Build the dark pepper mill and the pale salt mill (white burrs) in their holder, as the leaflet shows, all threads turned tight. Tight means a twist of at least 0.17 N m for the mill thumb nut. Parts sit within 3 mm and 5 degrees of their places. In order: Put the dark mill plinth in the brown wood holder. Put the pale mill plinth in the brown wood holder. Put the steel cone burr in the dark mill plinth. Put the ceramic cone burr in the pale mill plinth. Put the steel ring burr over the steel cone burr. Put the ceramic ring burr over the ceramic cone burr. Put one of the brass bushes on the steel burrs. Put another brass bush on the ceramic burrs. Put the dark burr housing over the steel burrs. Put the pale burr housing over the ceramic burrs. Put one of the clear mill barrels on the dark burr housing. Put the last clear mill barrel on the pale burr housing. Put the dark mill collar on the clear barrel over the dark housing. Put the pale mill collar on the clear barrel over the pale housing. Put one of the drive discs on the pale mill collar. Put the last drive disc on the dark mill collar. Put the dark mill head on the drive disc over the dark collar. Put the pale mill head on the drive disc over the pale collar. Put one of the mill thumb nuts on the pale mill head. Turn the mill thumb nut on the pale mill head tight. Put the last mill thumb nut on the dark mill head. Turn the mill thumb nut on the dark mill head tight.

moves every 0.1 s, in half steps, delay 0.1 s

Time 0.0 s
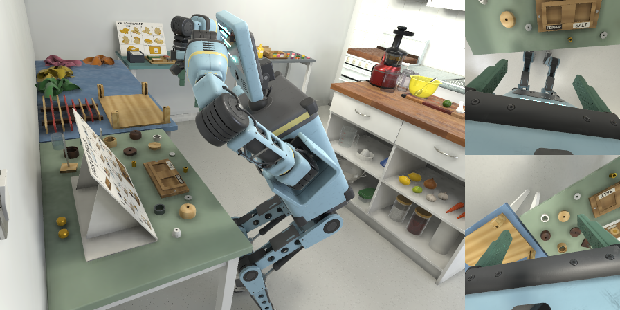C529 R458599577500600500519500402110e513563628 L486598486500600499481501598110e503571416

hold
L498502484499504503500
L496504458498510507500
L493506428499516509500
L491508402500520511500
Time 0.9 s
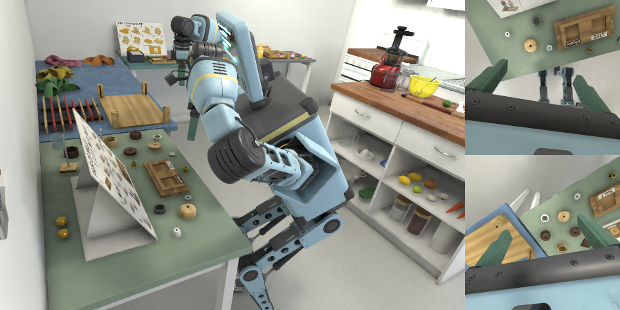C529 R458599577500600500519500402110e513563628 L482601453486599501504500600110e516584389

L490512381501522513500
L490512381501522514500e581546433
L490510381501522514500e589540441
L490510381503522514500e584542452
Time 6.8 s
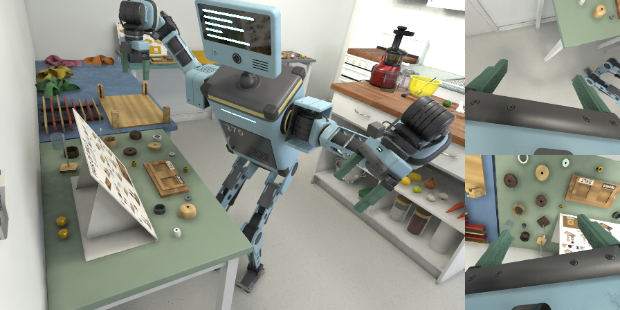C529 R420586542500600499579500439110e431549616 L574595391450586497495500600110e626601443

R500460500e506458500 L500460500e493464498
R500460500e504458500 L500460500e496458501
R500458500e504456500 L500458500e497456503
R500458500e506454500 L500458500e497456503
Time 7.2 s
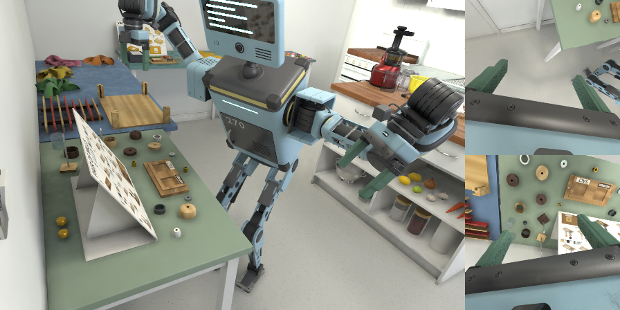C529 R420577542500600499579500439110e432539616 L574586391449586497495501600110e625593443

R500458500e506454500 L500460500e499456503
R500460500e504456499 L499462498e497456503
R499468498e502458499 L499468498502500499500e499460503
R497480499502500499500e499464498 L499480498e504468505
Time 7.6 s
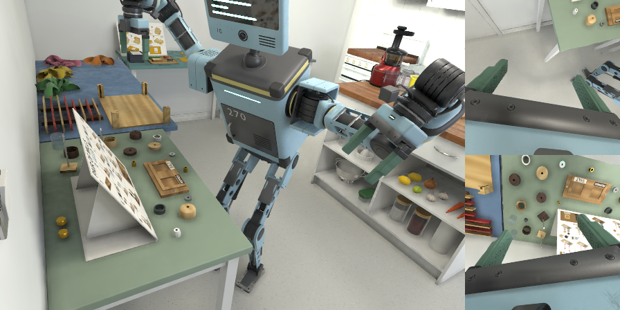C529 R420568542500600499579500439110e433530616 L574578391449586497495501600110e624583444

R497496499 L497496499
hold
hold
hold
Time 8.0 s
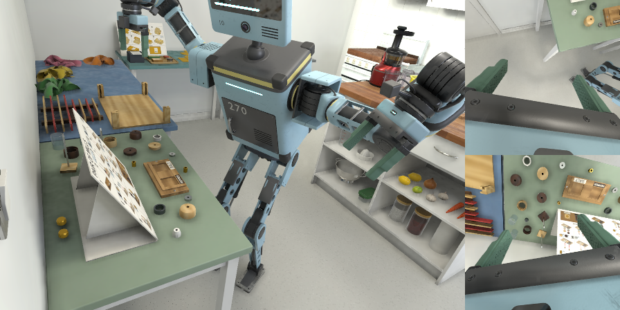C529 R419567542500600501579500439110e432528616 L574577391450586498495500600110e625582444

hold
hold
R497498499
R493500498499502503500
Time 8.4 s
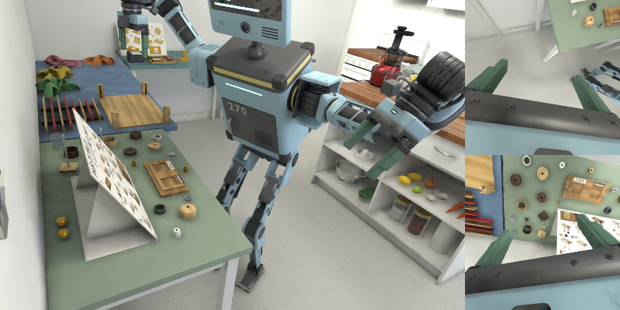C529 R419567542500600500579500439110e432528616 L574577391450586498495500600110e625582444

R488502496496502506500
R481504497495504509500
R473504498494504511500
R466506496491504514500e504500511
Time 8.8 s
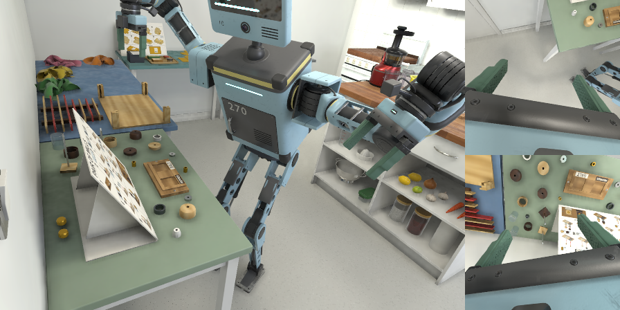C529 R416567541495600498578502437110e432528617 L574576391450586498495500600110e625582444

R461506494490506517500e505498513
R455504494488506520500e506500515
R448502493485506523500e504504516
R441502493484506526500e503506518
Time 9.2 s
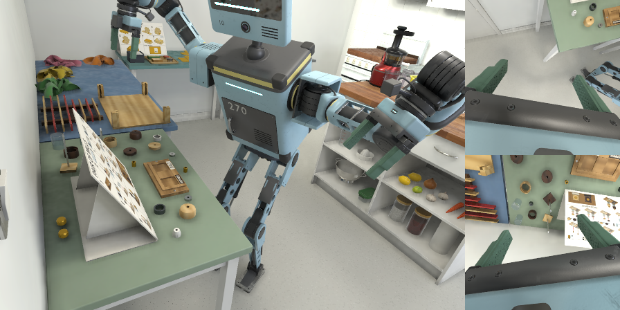C529 R407568540482598490575507434110e433529620 L574577391450586498495500600110e625582444

R438498495483504528500e504506520
R436496495484502530500e504506522
R434492496482502531500e505508524
R432488497481500533500e503508525
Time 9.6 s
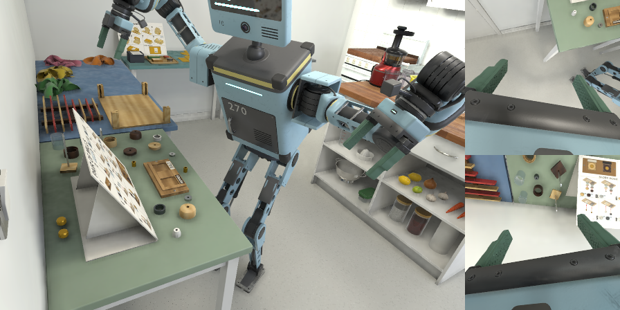C529 R393568538462590479571514430110e434530624 L574576391450586497495500600110e625582444

R431484495482498535500e504510526
R433480494481494538500e504510526
R439478494481490540500e505514528
R446472494481486540500e505514530
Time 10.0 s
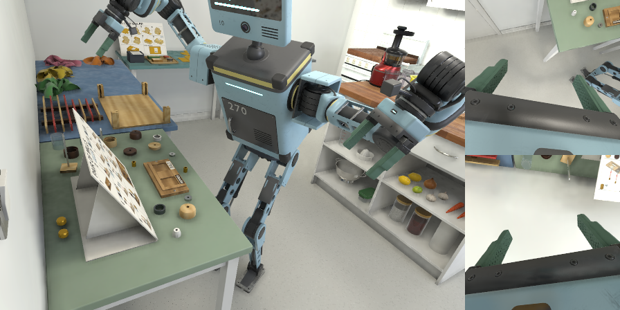C529 R379564537441573466568522430110e435532630 L574576391450586498495500600110e625582444

R454474492483484539500e505516530
R465472488483480539500e505516530
R479474485486474540500e505518530
R491476482488470539500e504522531
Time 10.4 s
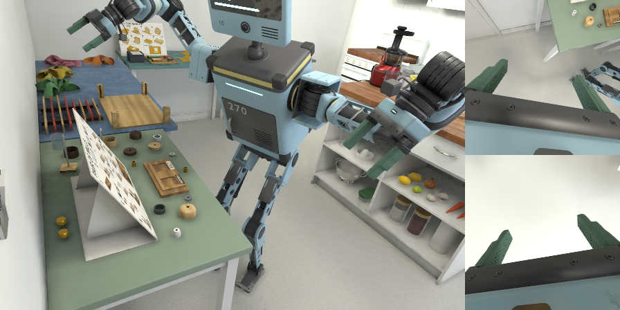C529 R370559535429548449569533436110e436536636 L574576391450586498495500600110e625582444

R502478482489466539500e502526532
R507476484491464538500e500530532
R509470490492464540500e495538532
R512468491494466543500e489546532
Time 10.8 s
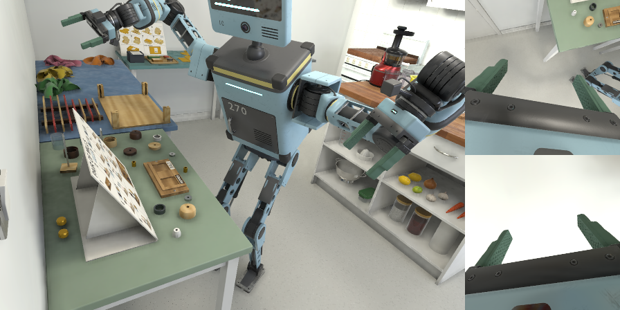C529 R370553531434523429571550450110e436542643 L574576391450586498495500600110e625582444

R515470494494466545500e486552529
R519474494497466546500e484554526
R524482495499466548500e483558522
R531490492502466549500e481558516
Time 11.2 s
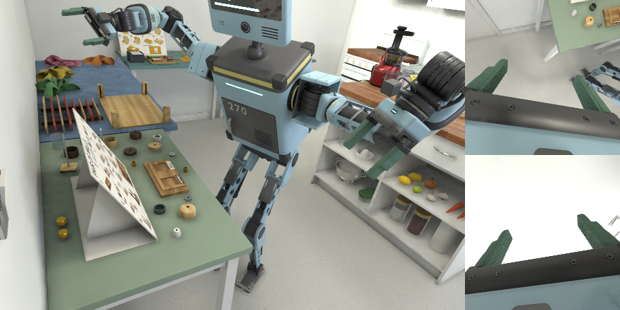C529 R373547530450501413561571466110e432553648 L574576391450586498495500600110e625582444

R537504490505466550500e478558511
R542514488507466551500e477558507
R546526486511468549500e477556501
R549540483513468549500e477554496
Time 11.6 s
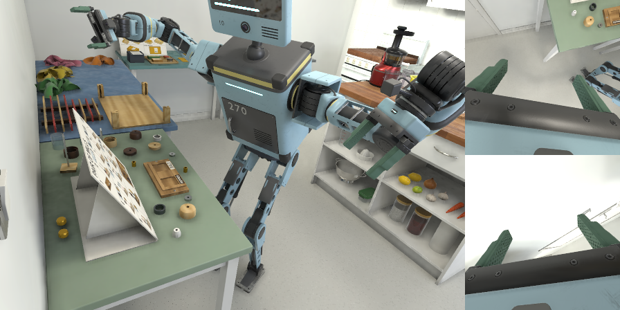C529 R382548528475491404537591482110e428565650 L574576391450586497495500600110e625581444

R550550480515466548500e477550492
R550556480517468547500e475552486
R546564482519468548500e476546484
R544570480521468548500e474544478
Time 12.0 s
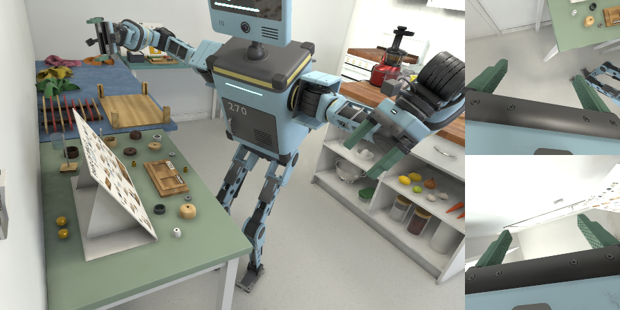C529 R392559524501498400504600498110e423576647 L574576391450586497495500600110e625582444

R539578480523470547500e475538475
R536578482525472546500e474534474
R528582484527474545500
R523578487526474544500
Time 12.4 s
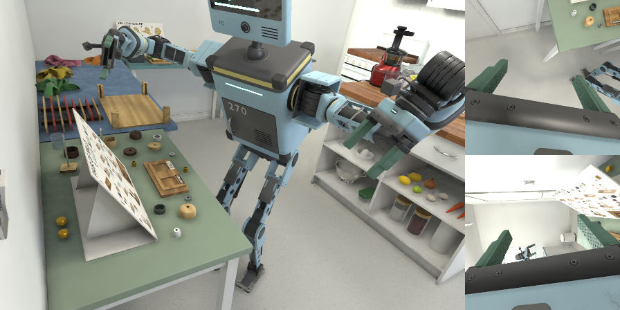C529 R401576519519519404468594512110e418584641 L574576391450586497495500600110e625582444

R516578487526476544500
R509576490526478544500e478520466
R502570493527480541500e480514467
R495562493527482541500e480510467
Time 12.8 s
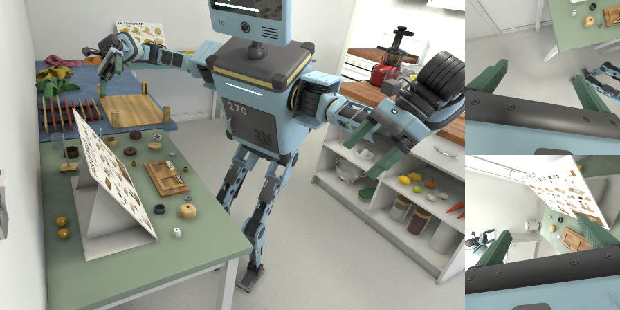C529 R404592517525544414437575520110e413588634 L574576391450586497495500600110e625581445

R491560495526484539500e482510466
R488550496524486538500e485508467
R484544498524488534500e486506469
R480538497523490532500e487506467
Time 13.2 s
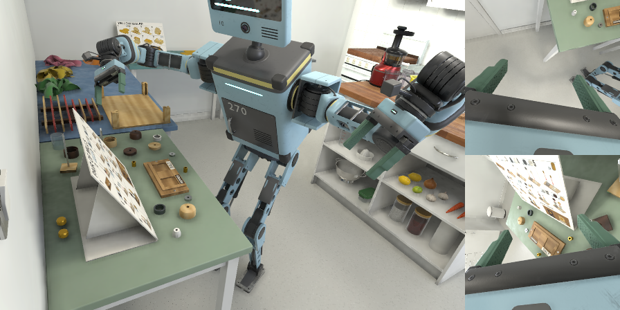C529 R402605515518566427416549524110e410590627 L574576391450586497495500600110e625582444

R478530498521492531500e489502472
R478526500520492529500e490498476
R478522500519494527500
R478514500516496524500
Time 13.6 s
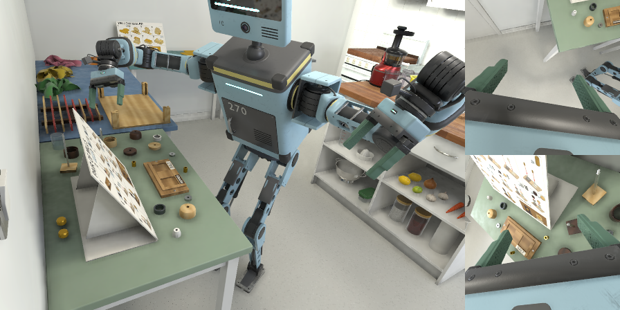C529 R397611515506579439406525524110e407591620 L574577391450586498495500600110e625582444

R480510499513496521500
R481508501512496519500
R483506500511498517500
R487504501510500513500
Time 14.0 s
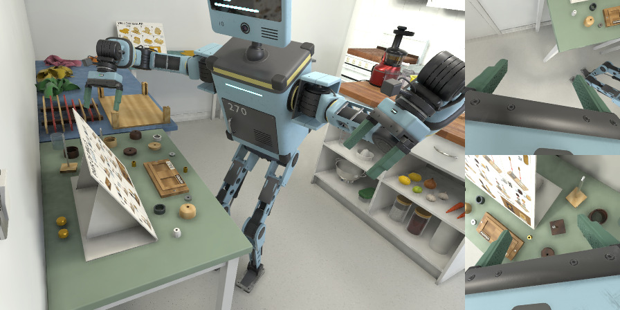C529 R393613515494585447403508523110e406591616 L574576391450586497495500600110e625582444

R491502499506500510500
R494500500505498507500
R496500500
R498500501501500502500
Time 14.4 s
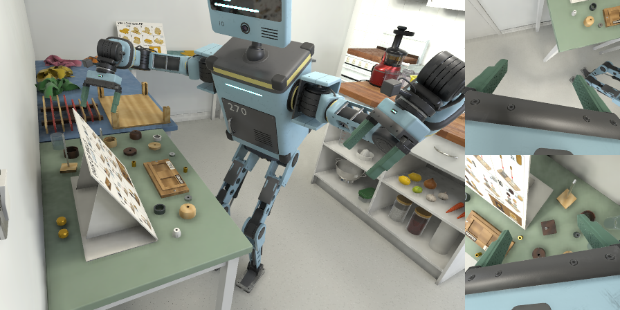C529 R391614515489587451403500523110e406590615 L574576391450586497495500600110e625582444

hold
hold
hold
R500532500500500500460
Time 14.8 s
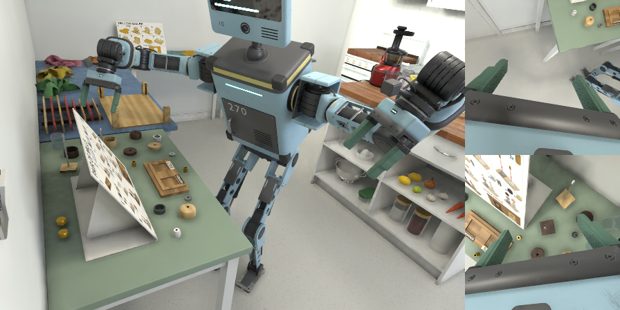C529 R391614515488586451403500523110e406590615 L574576391450586497495500600110e625582444

R500560500500500500460e504510511
R500570500500500500460e504510511
R500560500500500500460e504510509
R501538502500500500460e502506506
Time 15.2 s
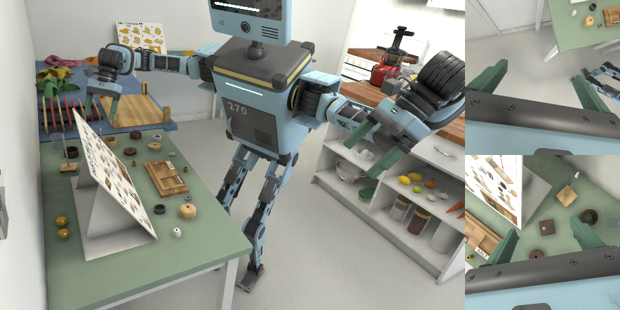C529 R391626515488587451403500523073e407593617 L574576391450586497495500600110e625582444

hold
R500500500500500500500
hold
R500500500
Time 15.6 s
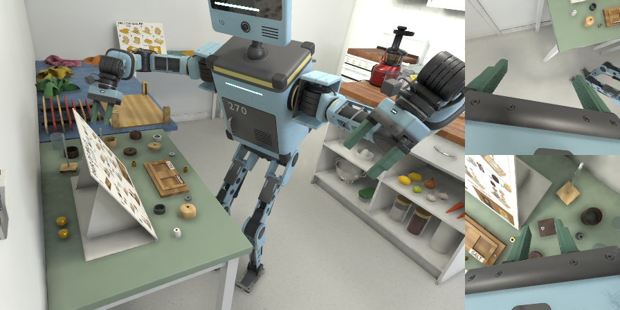C529 R391629515488587451403500523040e407593617 L574576391450586498495500600110e625582444

hold
hold
R501514491
R502534484
R502564488499502498500
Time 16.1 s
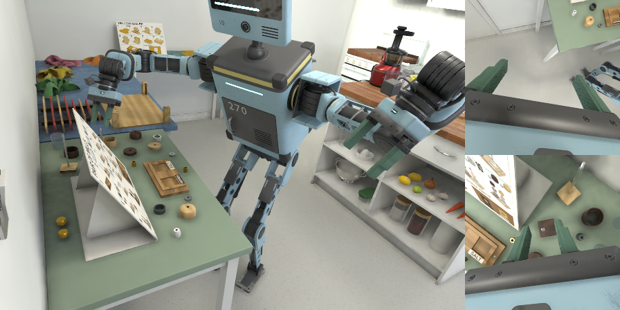C529 R391632513488587452403500523040e406594616 L574576391450586497495500600110e625581444

R500588496
R501606502
R501608502
R501590502
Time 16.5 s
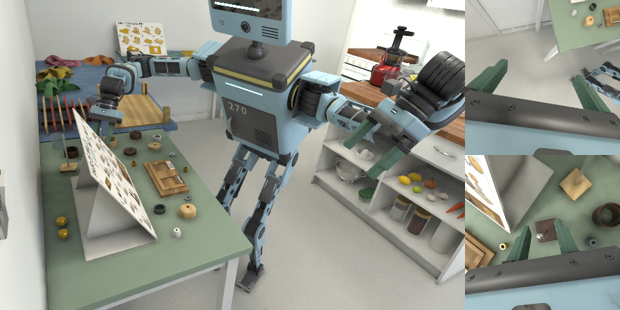C529 R391653513489587451403501524040e407600616 L574576391450586497495500600110e625581444

R501566502
R500536500
R502516499500500500460
hold
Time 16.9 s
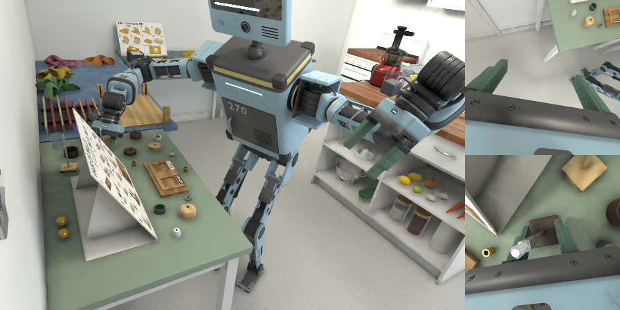C529 R391662513489586451403501524035e408603615 L574576391450586497495500600110e625581444

hold
hold
hold
hold
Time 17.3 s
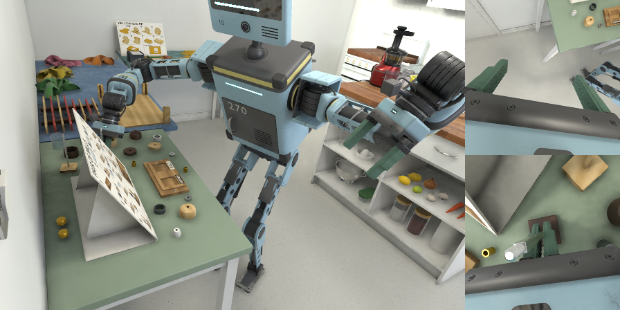C529 R391662513489587451403501524006e408603615 L574576391450586497495500600110e625581444

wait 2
R504476516
R509452533500496500500
R513430549500490500500
R518422555500484500500
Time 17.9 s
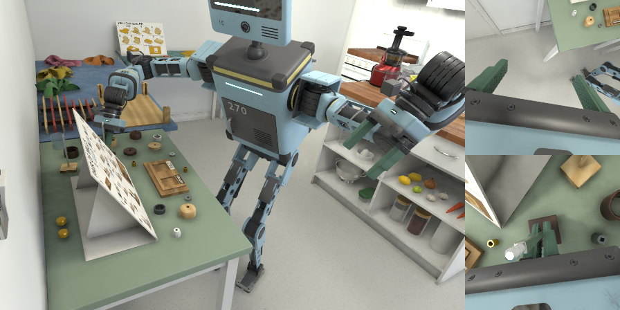C529 R393654519490587451402500521006e409598622 L574576391450586498495500600110e625581444

R521426548500482500500
R527440535499480498500
R533454519499478498500
R539464506500480500500
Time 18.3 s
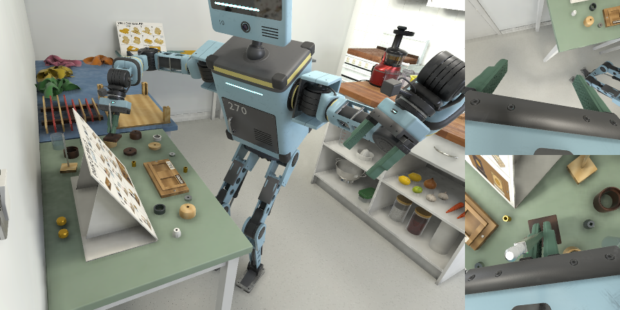C529 R398640527497586450400500506006e412592631 L574576391450586497495500600110e625581444

R548476490500480500500
R555486476500480500500
R561500459500478500500e483512457
R568512443500478500500e478518444
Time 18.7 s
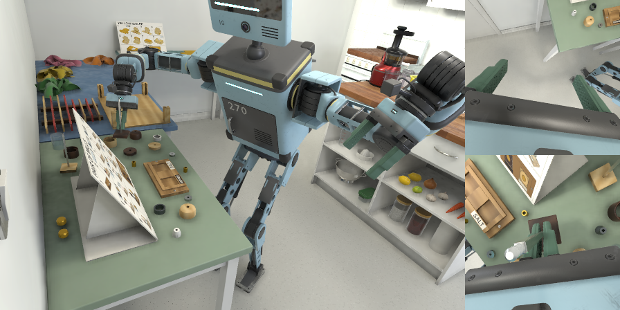C529 R410637522504586450400500491006e410593627 L574576391450586497495500600110e625582444

R579524428500480500500e475528426
R588530418499480498500
R593532414499480498500
R595534415500480500500
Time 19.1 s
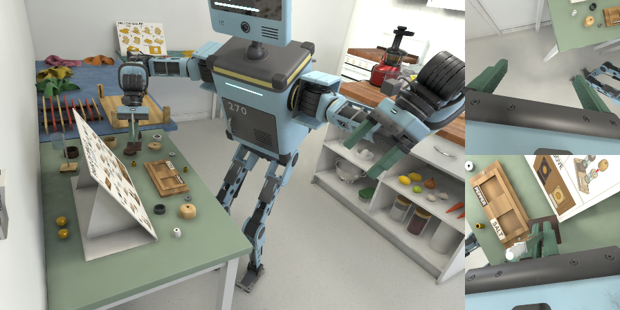C529 R428643506513586451403501476006e405600608 L574576391450586497495500600110e625582444

R597534419500480500500
R598534422500480500500e506534390
R599536431498480501500e513530398
R594534439498480501500e520530408
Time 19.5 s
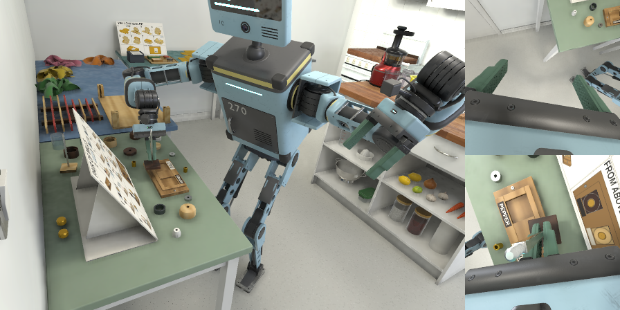C529 R450651489520587454408501462006e407608584 L574576391450586497495500600110e625582444

R579528456500482500500
R558520473500486500500
R532510487
hold
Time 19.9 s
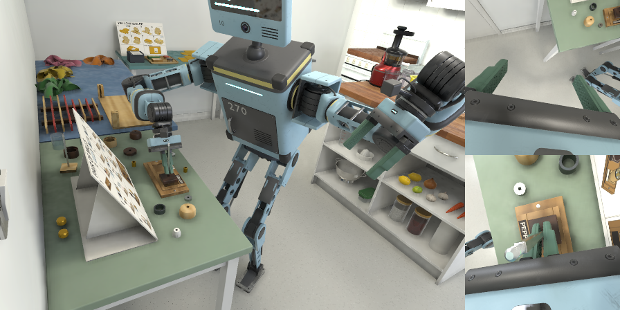C529 R463656482524587456412500452006e410613573 L574576391450586497495500600110e625582444

hold
hold
hold
R501500502488498503500
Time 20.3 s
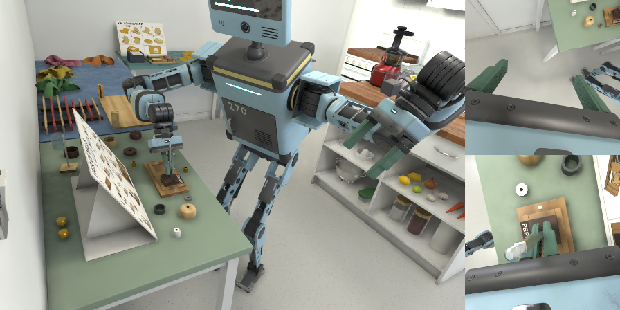C529 R463656482524587456412500453006e410613573 L574576391450586497495500600110e625582444

R499502503481498506500
R500506504484500504500
R501506502
R501506502
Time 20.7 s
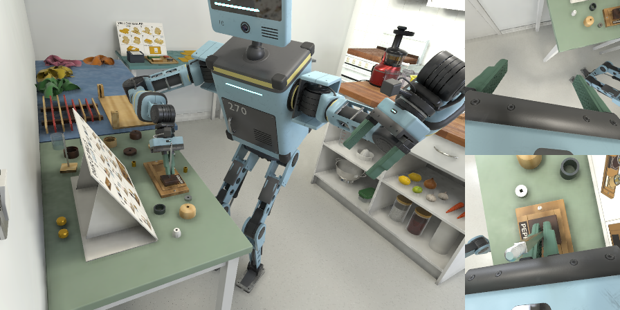C529 R463657483522582448412493452006e410615577 L574576391450586497495500600110e625582444

R499502503
R500500506
R503500507
R501502504504500499500
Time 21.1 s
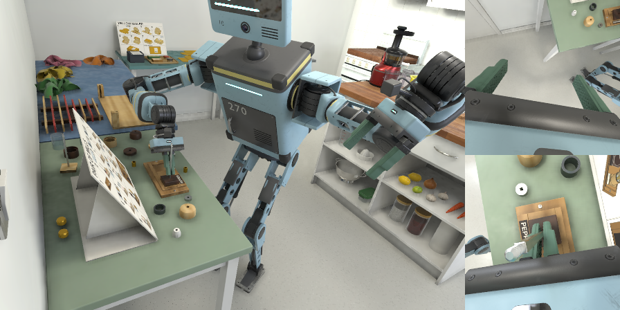C529 R463657484522582448412493452006e410615578 L574576391450586497495500600110e625582444

R502506499507500497500
R501508497512500497500
R500506496514500497500
hold
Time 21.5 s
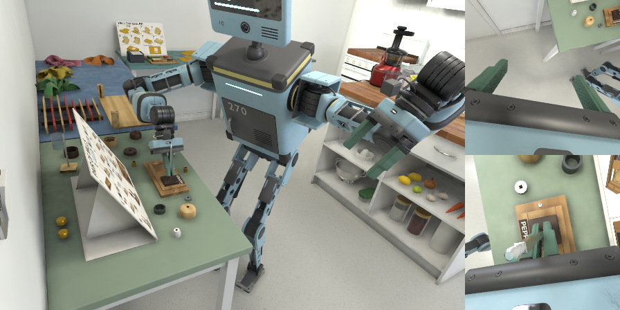C529 R463658483524586454412499452006e410615575 L574576391450586497495500600110e625582444

hold
hold
R500500500502500499500
R499502498504500499500
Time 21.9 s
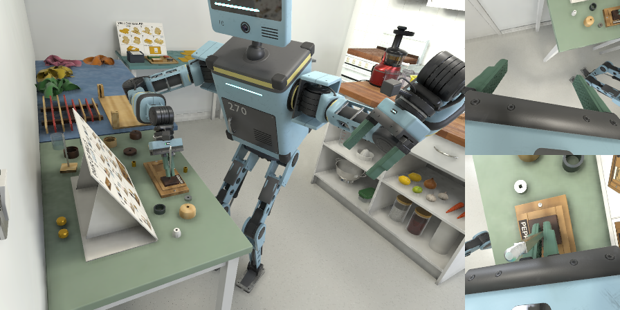C529 R463658483524586455412499452006e411615574 L574576391450586497495500600110e625582444

R499504498
R500504500500500500524
hold
hold
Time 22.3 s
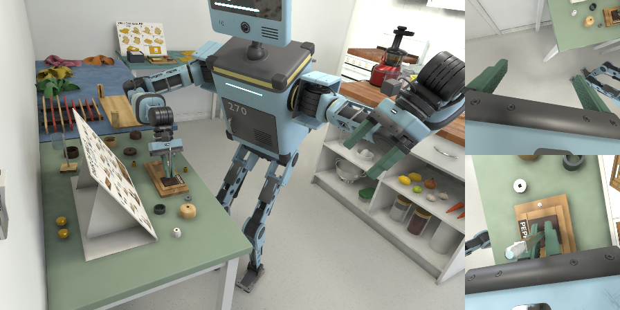C529 R463659483524586456412500452024e411615574 L574576391450586497495500600110e625582444

hold
hold
hold
R490478513
R477456529500500500510
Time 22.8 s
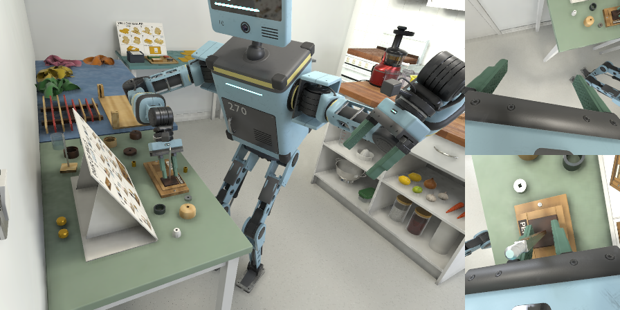C529 R462658484524586456412500452030e410614575 L574577391450586498495500600110e625582444

R463444538
R455444539502502499500e478456552
R443448540e482458557
R434454539500504500500e486468563
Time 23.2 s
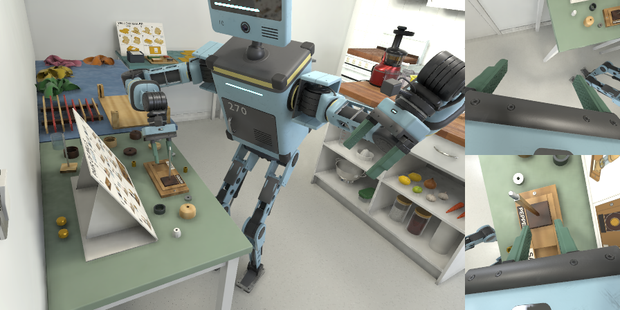C529 R452646492524587456412500453040e406606586 L574576391450586497495500600110e625582444

R425464538500504500500e490472566
R414470538500504500500
R399474538500504500500
R386476539502504499500
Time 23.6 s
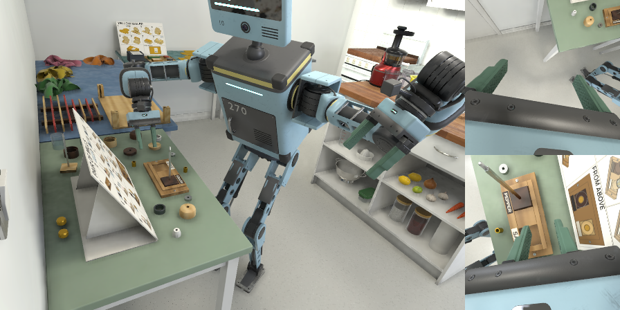C529 R434639500522586455410500456040e405600600 L574576391450586497495500600110e625582444

R378478540502504499500
R378478540500504500500
R379478542500504500500
R379478542500506500500
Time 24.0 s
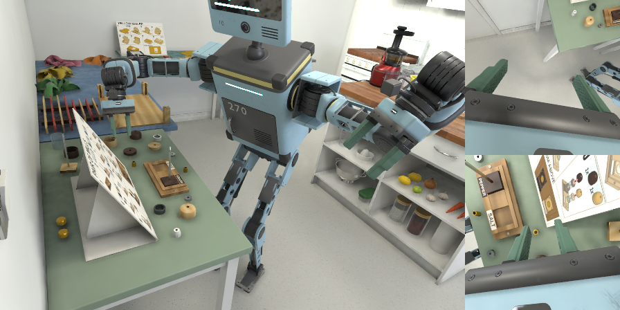C529 R407634509521586454409500459040e405597610 L574576391450586497495500600110e625582444

R378478540
R378478540500504500500e499484503
R385478537500504500500
R395480533500506500500
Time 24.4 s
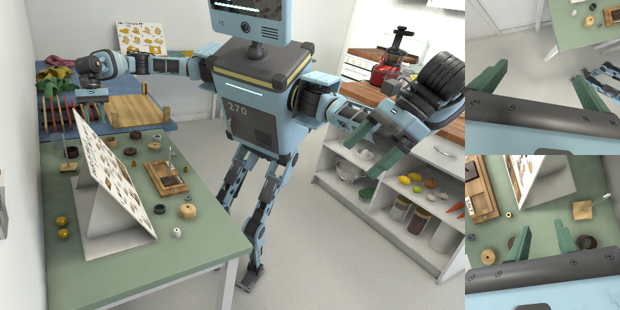C529 R381629518520586453408501462040e405594611 L574576391450586497495500600110e625582444

R413486519
R428490507501504502500
R444494490501506502500
R457496474501506502500
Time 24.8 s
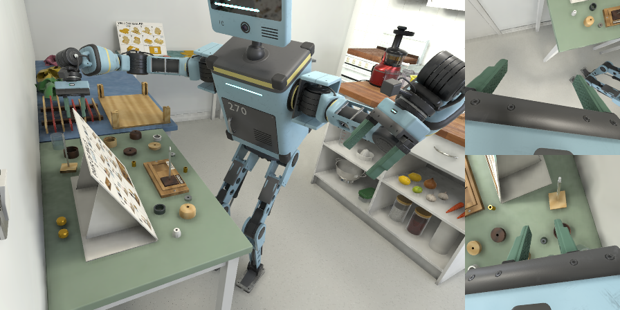C529 R365626520518586453406501465040e404594604 L574576391450586497495500600110e625582444

R474502456501504502500
R487506441501504502500
R505510425501506502500
R516512416
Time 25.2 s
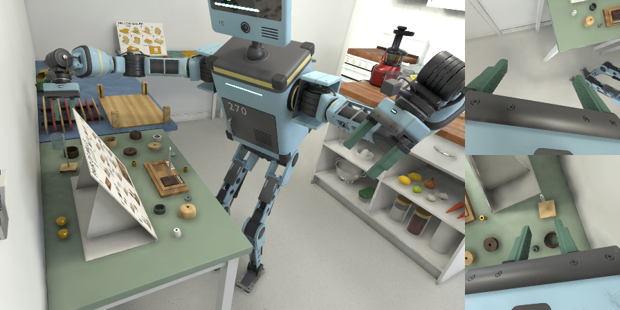C529 R362627508516586452405500468040e404594591 L574576391450586497495500600110e625582444

R519512424500504500500
R518510441
R511506468
hold
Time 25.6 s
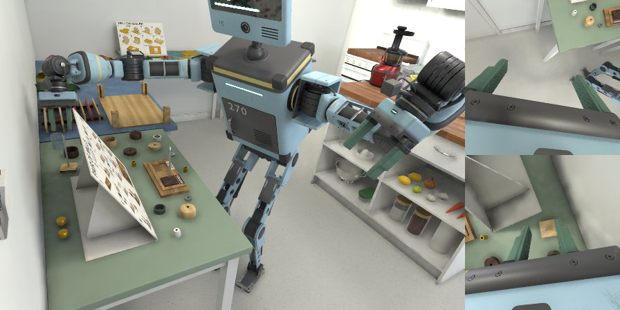C529 R366629495516586452405501470040e405594581 L574576391450586497495500600110e625582444

hold
hold
R500522500500502500500
R501548502
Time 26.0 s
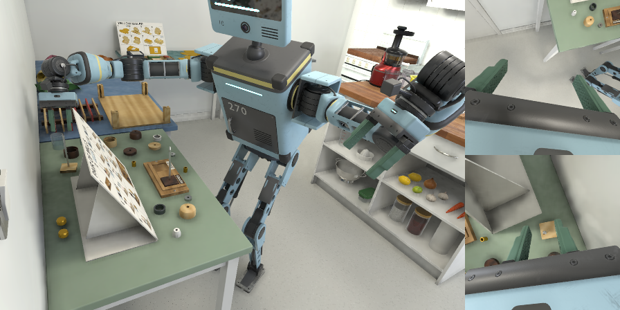C529 R366631495515586452405501470040e405595581 L574576391450586497495500600110e625582444

R499576503
R499592503 L500500500
R501600502
R502596499
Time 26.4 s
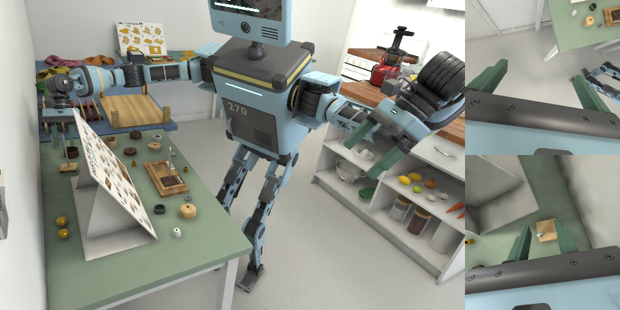C529 R365649496515587452404501471040e406603582 L574576391450586497495500600110e625582444

R502576499
R500554500
R500528500
R500514500
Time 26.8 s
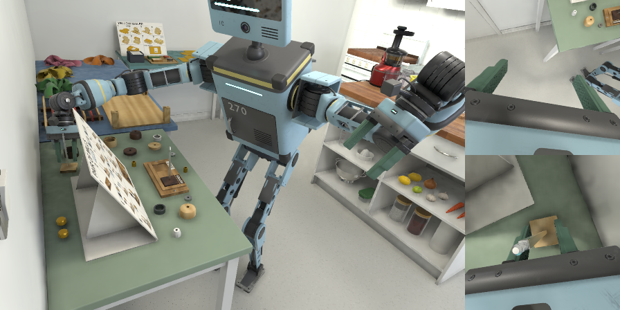C529 R365662495515586452404501471040e407608580 L574576391450586497495500600110e625582444

hold
hold
R500500500498500501460
hold
